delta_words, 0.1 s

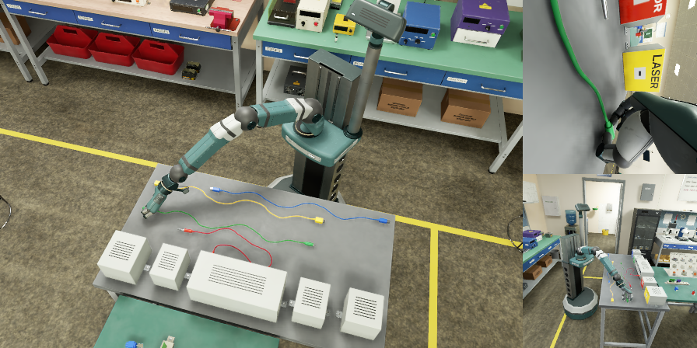R -489 1517 981, -64 74 21, -31 0 -95, 7, tips 18 31 106, 18 62 108, 6 43 74. Base. Camera 2369, 0 79 61, 100 0 0

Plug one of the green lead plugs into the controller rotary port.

R down 1 tipaway 0 close 4t500502500i500495500m500500500 B500500500
